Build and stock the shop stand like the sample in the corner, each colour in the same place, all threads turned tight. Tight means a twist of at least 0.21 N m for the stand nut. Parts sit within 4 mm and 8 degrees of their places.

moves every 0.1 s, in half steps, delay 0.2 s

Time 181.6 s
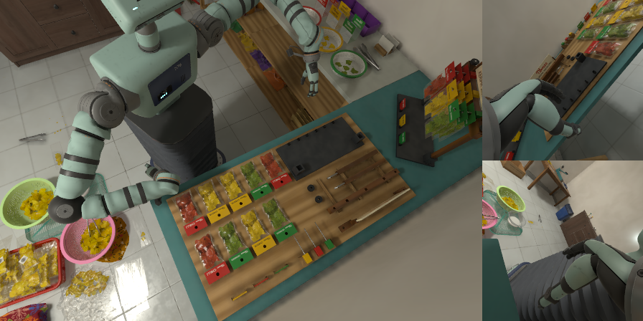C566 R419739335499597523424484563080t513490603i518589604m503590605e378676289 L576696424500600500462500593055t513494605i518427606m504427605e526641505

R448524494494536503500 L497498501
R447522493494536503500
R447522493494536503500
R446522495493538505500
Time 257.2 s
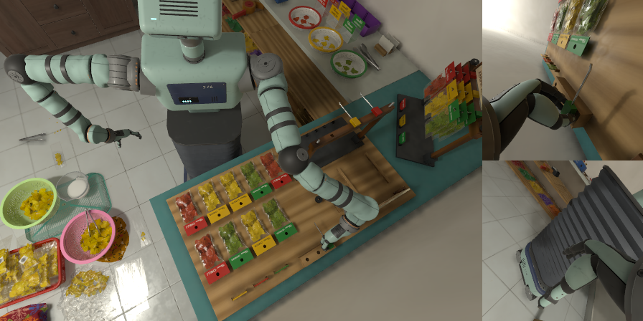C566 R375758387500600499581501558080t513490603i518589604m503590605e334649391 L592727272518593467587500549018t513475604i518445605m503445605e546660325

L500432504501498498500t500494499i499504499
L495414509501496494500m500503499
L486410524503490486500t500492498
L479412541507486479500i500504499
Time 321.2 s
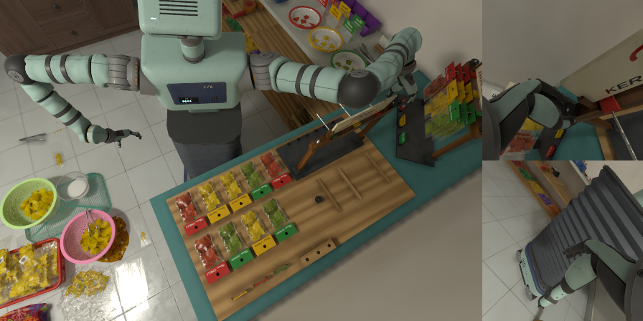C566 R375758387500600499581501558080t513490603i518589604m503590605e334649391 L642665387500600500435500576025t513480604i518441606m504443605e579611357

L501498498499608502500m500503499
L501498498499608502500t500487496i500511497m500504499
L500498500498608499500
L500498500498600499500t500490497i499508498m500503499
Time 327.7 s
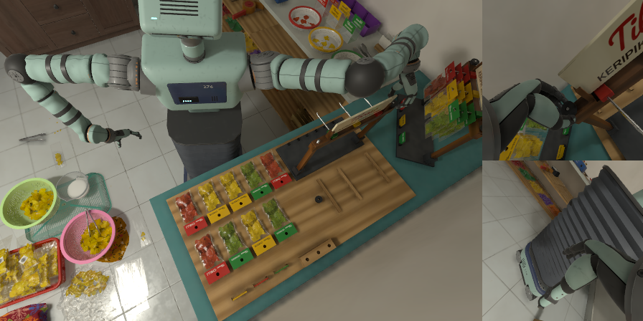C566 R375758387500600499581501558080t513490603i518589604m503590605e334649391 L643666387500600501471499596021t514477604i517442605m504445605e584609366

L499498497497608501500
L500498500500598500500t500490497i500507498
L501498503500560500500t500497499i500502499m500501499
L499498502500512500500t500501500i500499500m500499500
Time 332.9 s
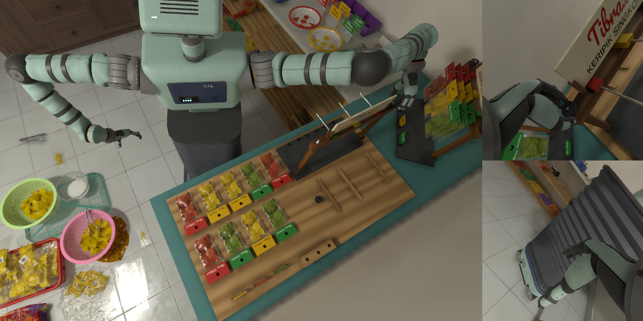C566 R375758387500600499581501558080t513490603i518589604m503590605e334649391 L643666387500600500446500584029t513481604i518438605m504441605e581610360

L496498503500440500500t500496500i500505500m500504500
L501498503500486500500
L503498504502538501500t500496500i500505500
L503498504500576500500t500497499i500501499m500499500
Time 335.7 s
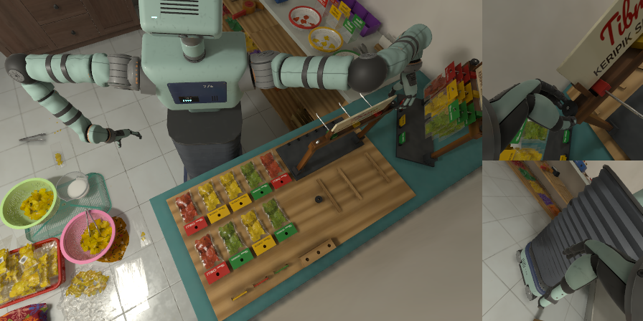C566 R375758387500600499581501558080t513490603i518589604m503590605e334649391 L642666387500600500430500571030t513482604i518438606m503440605e578611356

L501498503500488500500t499495500m500504500
L503498504500542500500t500498499i500502499m500499500
L503498504500588500500t501493498i500505498m500501499
L503498502500606500500t501488497i500508498m500502499
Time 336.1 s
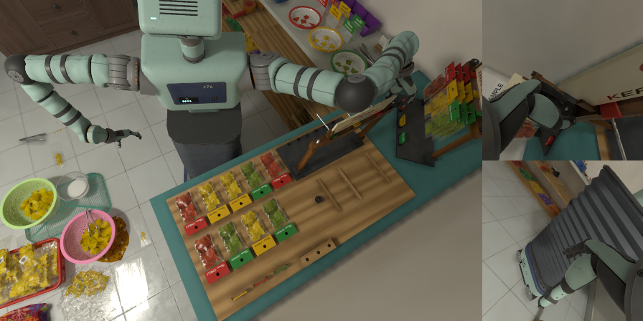C566 R375758387500600499581501558080t513490603i518589604m503590605e334649391 L642666387500600500417500555024t513479605i517441606m503444605e577612353

L502498501500608500500t501487497i500509498m500503499
L501498498500608500500m500503499
L501498498498608499500t500488497i500510498
L500498500497608501500
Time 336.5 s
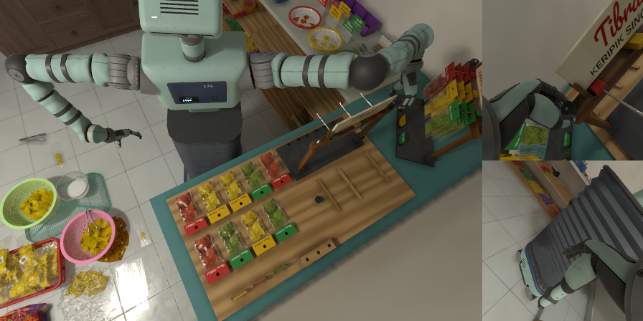C566 R375758387500600499581501558080t513490603i518589604m503590605e334649391 L643666387500600501481499598021t514477604i518442605m503445604e586609369

L500498500500600500500t500491498i500508499
L500498500500560500500t500497499i500502499m500501500
L500498500500510500500t500501500i500499500m500499500
L499498502500456500500t500501500i500498500m500498500
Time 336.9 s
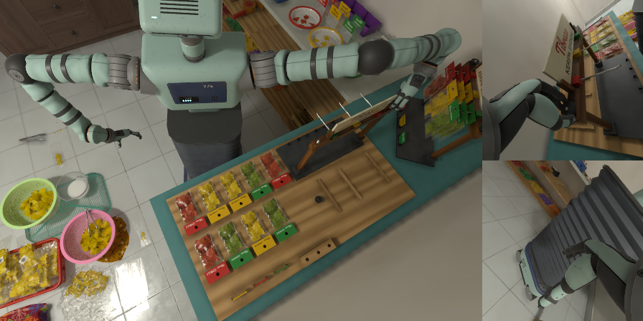C566 R375758387500600499581501558080t513490603i518589604m503590605e334649391 L643666386500600500556500583021t514477604i518442606m503445604e592612380

L498498503500412500500t500502500i500498500m500497500
L498496503500394500500t500502500i499498500m500497500
L498496503501392498500t500503500i499498500
L498496503501394498500i500499500e458492431
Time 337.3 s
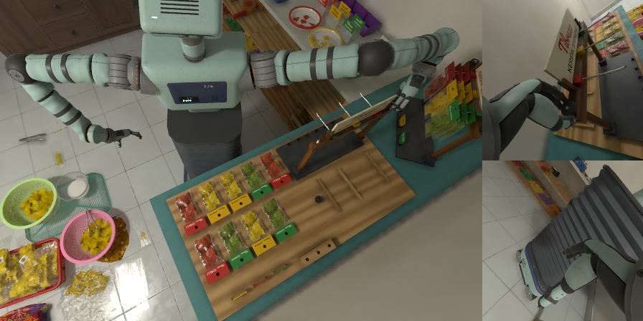C566 R375758387500600499581501558080t513490603i518589604m503590605e334649391 L643667386499600500515500599026t513480604i518439606m503443604e588610372

L498496503500394500500m500498500
L497496505500394500500
L497496505500402500500t500497500i500504500m500501501
L498498503500440500500t500495500i500506500m500503501
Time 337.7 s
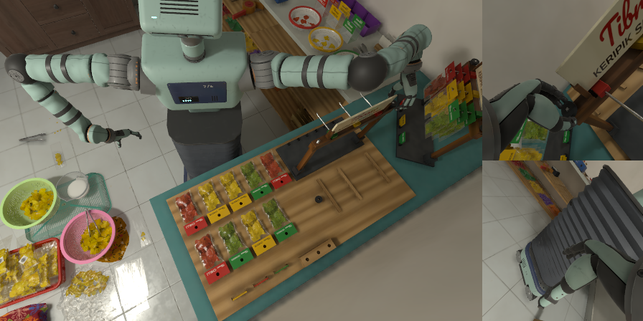C566 R375758387500600499581501558080t513490603i518589604m503590605e334649391 L642666387500600500430500571030t513482604i518438606m503440604e578610356

L499498502500486500500m500504501
L501498503500538500500t499500500i500501500m501500500
L503498502500580500500t500495499i499504499m500500499
L503498502500596500500t501490498i499507498m500501499
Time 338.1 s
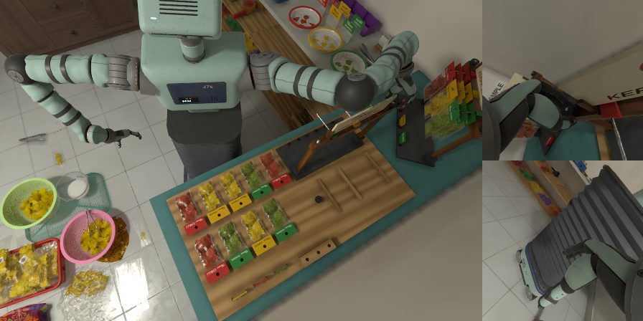C566 R375758387500600499581501558080t513490603i518589604m503590605e334649391 L642666386500600500416500555024t513479605i518442606m503443605e576612353

L503498502500598500500t501486497i500509498m500503499
L503498499500598500500i500509497
L501498498500598500500t500487496i500511497m500504499
L498498499498598499500
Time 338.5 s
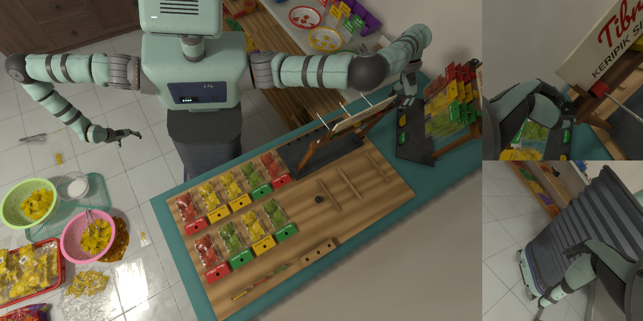C566 R375758387500600499581501558080t513490603i518589604m503590605e334649391 L643666387500600501473499596023t514478604i518442606m503443605e585609368

L499498502497592501500
L501498503500566500500
L500498500500538500500
L498496499500522500500
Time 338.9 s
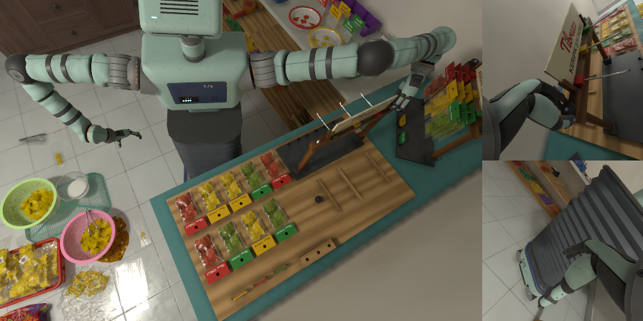C566 R375758387500600499581501558080t513490603i518589604m503590605e334649391 L643666386500600500542500591022t513478604i518442605m503445604e591611379

L499496502500514500500
L499498502500508500500
hold
hold
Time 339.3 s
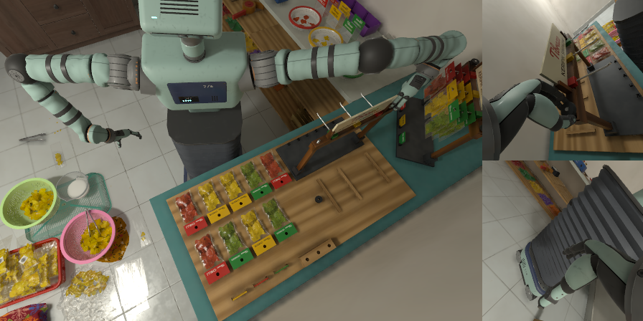C566 R375758387500600499581501558080t513490603i518589604m503590605e334649391 L643666386500600500556500583022t513478604i518442605m503445604e592612381

Lt500491498i499507499m500501500
L498496503500492500500t500498500i500502500
L498496503500454500500t500501500i500499500m500499500
L500498504500412500500t500501500i500499500m500499500
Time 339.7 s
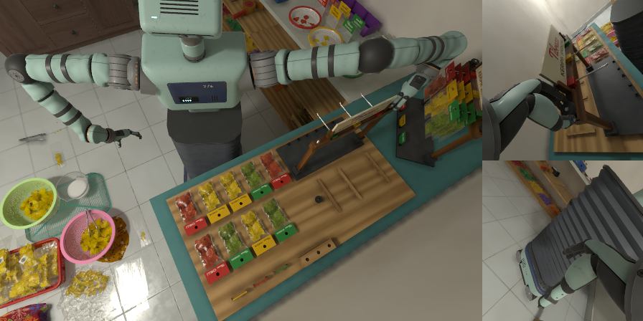C566 R375758387500600499581501558080t513490603i518589604m503590605e334649391 L643666386500600500555500584023t513478604i518442606m503444605e592612380

L499496506500396500500t501502500i500498500m500497500
L497496505500394500500t501503500i500497500m500497500
L498496503501392498500
L498496503501394498500m500498500
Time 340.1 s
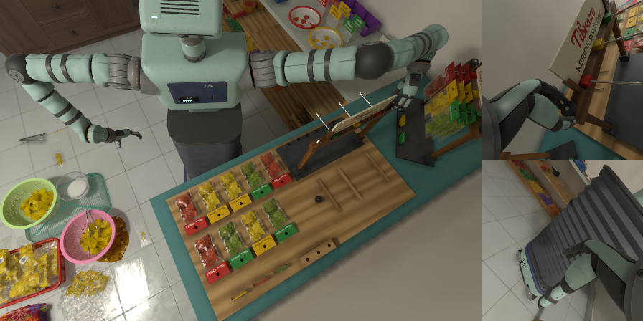C566 R375758387500600499581501558080t513490603i518589604m503590605e334649391 L643666387499600500484500599028t513481604i518439606m503442605e586609369

L496498503500394500500t500501500m500498500
L496498503500402500500t499497501i499504500m500502501
L498498503500440500500t499495501i499506500m500504501
L501498503500486500500t499495500i500506500
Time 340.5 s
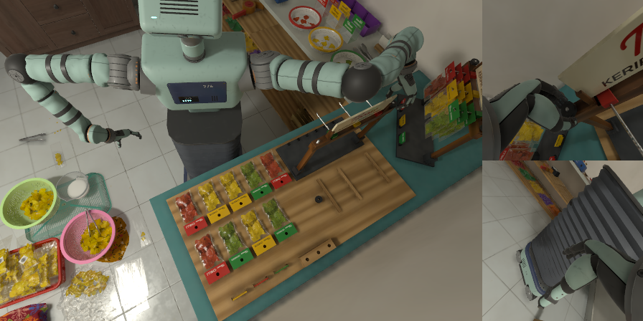C566 R375758387500600499581501558080t513490603i518589604m503590605e334649391 L642666387500600500415500553028t513481605i518440606m503441605e576612352

L503498504500532500500t500496499i500503499m500501499
L503498504500568500500t501492498i500506498m500501499
L503498504500584500500t501487496i500509497m500503498
L502498501500586500500t500486496i500510497
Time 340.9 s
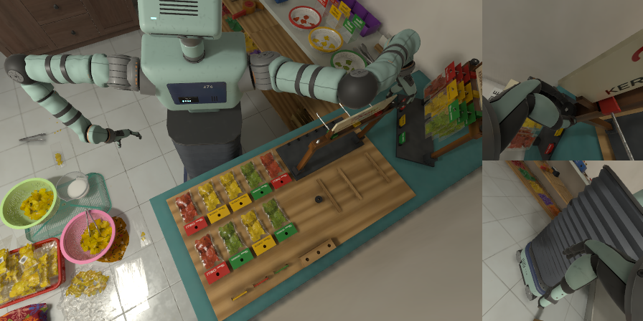C566 R375758387500600499581501558080t513490603i518589604m503590605e334649391 L642666387500600500435500576023t514478605i518442605m503443605e578611356

L500498500500586500500m500503499
L500496500500586500500i499511498
L500496500500584500500
L500498500500580500500
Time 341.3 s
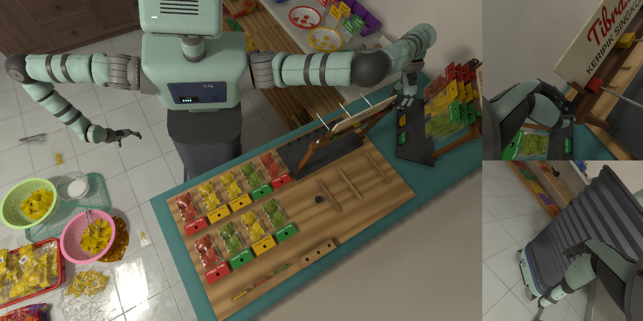C566 R375758387500600499581501558080t513490603i518589604m503590605e334649391 L642666387500600501495499600022t514477604i518442606m503445604e586609369

L499496502500560500500
L499496502499536502500
L500496500498522499500
L499496502498514499500t496487497i500512497
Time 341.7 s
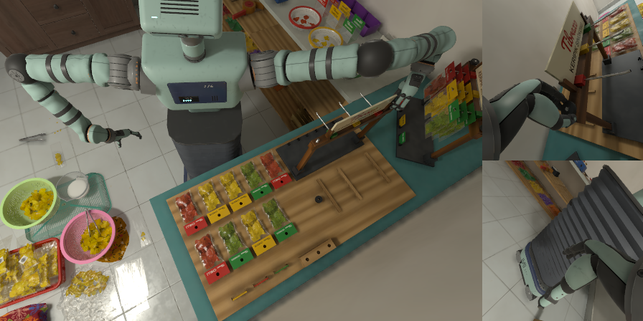C566 R375758387500600499581501558080t513490603i518589604m503590605e334649391 L643666386500600500533500594022t516478604i517441606m503445604e590610377

L499496502500508500500
hold
Lt494487496m501501500
hold
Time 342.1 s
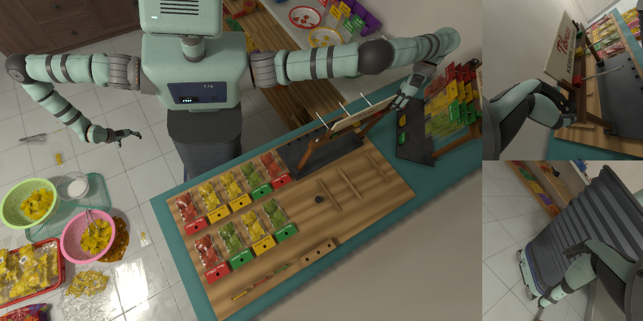C566 R375758387500600499581501558080t513490603i518589604m503590605e334649391 L643666386500600500539500592022t516478605i517441606m503445604e591611378

hold
hold
L498498503t497494499i500506499
L496498503500492500500t501500500i500501500m499500500
L498498503500456500500t500501500i500499500m500499500
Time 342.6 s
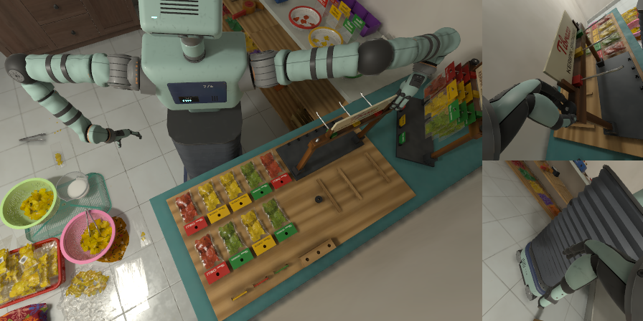C566 R375758387500600499581501558080t513490603i518589604m503590605e334649391 L643666386500600500539500592022t515477605i517441606m503445605e591611378

L498498503500418500500t500501500i500498500m500498500
L498496503500400500500t500502500i500497500m500497500
L498496503500396500500t500503500i500497500m500497500
L496496503500398500500t500504500i500497500m500497500
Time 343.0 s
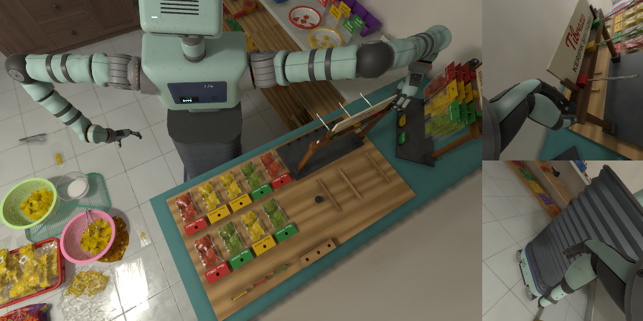C566 R375758387500600499581501558080t513490603i518589604m503590605e334649391 L643666387500600500486500599026t515480605i517439606m503443605e586609369

L496496503500398500500
L498498503502396501500t499502499i500500499m500498500
L498498503502396501500
L498498503500398500500t498500500i501501500
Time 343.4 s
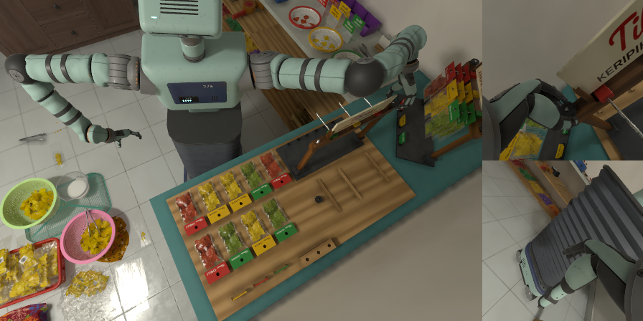C566 R375758387500600499581501558080t513490603i518589604m503590605e334649391 L642666387500600500426500567032t515483605i517436606m503440605e576612352

L498498503500406500500t498497500i501503500m500502500
L499498502503440499500t499495500i501505500m500504500
Li500506500
L501498503500498500500t500496500i500505500m500504501
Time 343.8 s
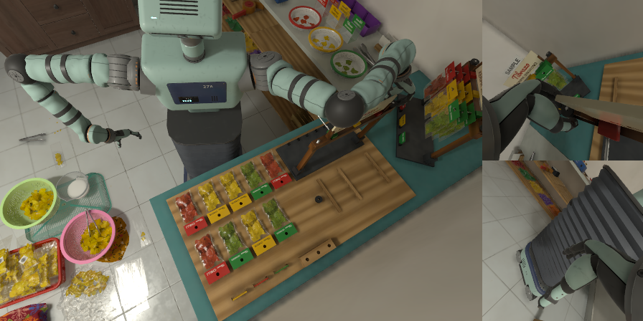C566 R375758387500600499581501558080t513490603i518589604m503590605e334649391 L641666387500600500400500501030t513482604i518439605m503440605e567622339

L502498501t500496500i499500500m500504501
Lt500501500m500504500
Lm500506500
Lt500492498i500508498m500503498
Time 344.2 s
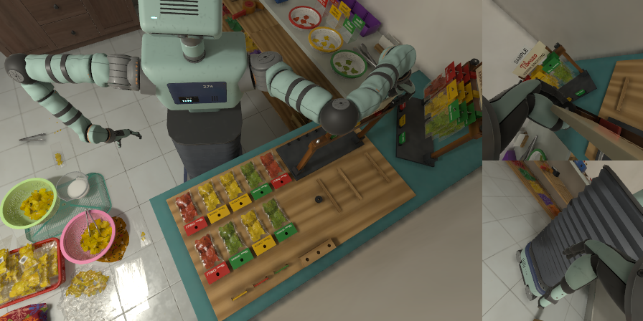C566 R375758387500600499581501558080t513490603i518589604m503590605e334649391 L642666387500600500400500497024t513479605i518441606m503445606e567623338

Lt502478494i500516496m501507497
Lt503471489i500520493m501509495
Lt503474490i499517494
Li499518494
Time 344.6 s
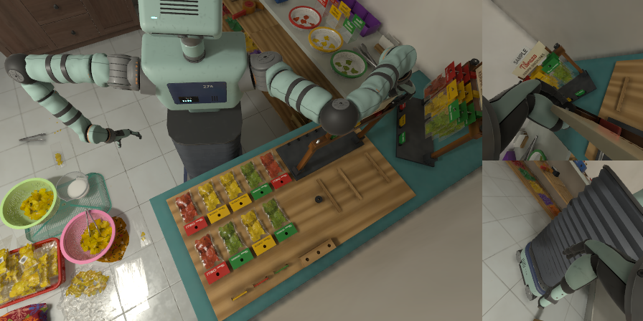C566 R375758387500600499581501558080t513490603i518589604m503590605e334649391 L642666387500600500400500497020t513477604i518443605m503446605e567623339

Lt503475491
hold
L499498502500502500500
L499498502500514500500
L499498502500530500500
L501498503500536500500
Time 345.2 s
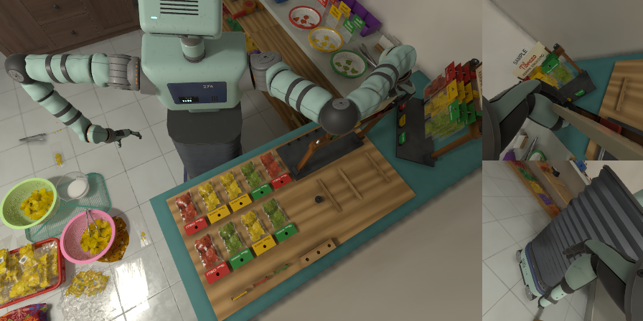C566 R375758387500600499581501558080t513490603i518589604m503590605e334649391 L642666387500600500400500501020t513477604i518443605m503447605e567622339

L501498503499534502500t502472488i499521492m500509496
L499498502500522500500t501469486i499524491m500510496
Lt500466483i499526489m501510496
hold
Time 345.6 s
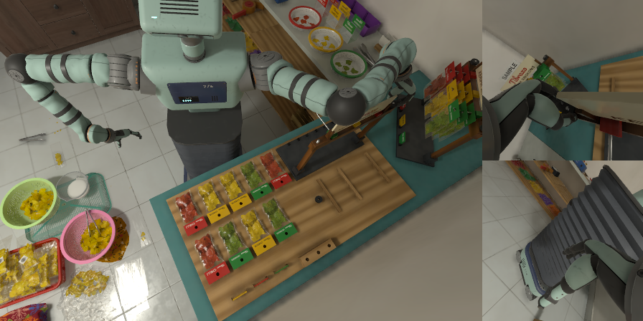C566 R375758387500600499581501558080t513490603i518589604m503590605e334649391 L642666387500600500403500524018t517477604i519443605m503449604e570618343

Lt499467484
Lt498467484
L498498503499504502500
L498498503499514502500
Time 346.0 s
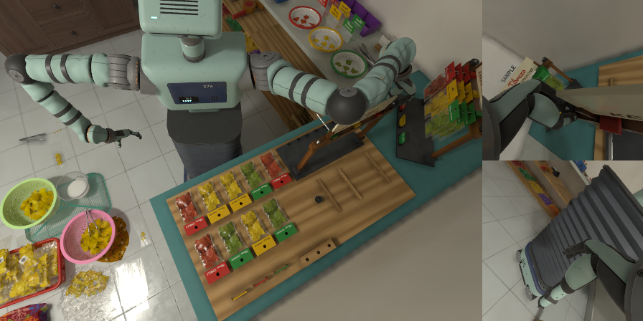C566 R375758387500600499581501558080t513490603i518589604m503590605e334649391 L642666387501600500403500525018t517476604i514443605m503448605e570618343

L498498503500522500500
L498498503500524500500
L499498502500520500500t496467484i503527489
L500498500500512500500
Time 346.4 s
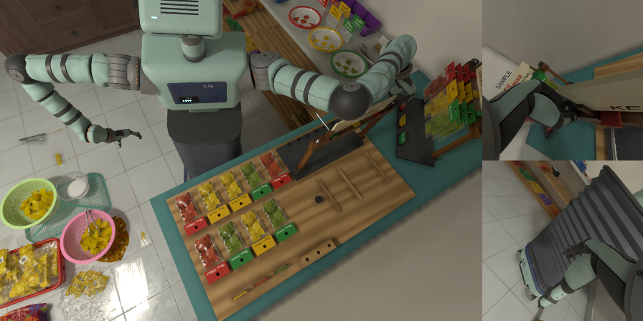C566 R375758387500600499581501558080t513490603i518589604m503590605e334649391 L642666387500600500407500538017t518476604i513443605m503449605e573616346

hold
Lt494467484i498526489m501508497
hold
L497498501500506500500
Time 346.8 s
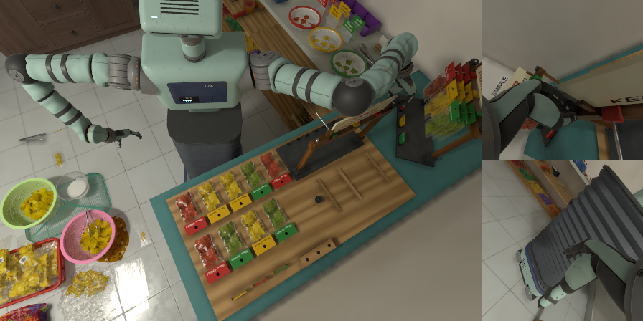C566 R375758387500600499581501558080t513490603i518589604m503590605e334649391 L642666387500600500409500542018t515476604i523443606m504448605e573615347

L496498503500518500500i492523490m500510495
L495496504499524502500
L497496505499516502500t503468484i494525489m500511495
hold
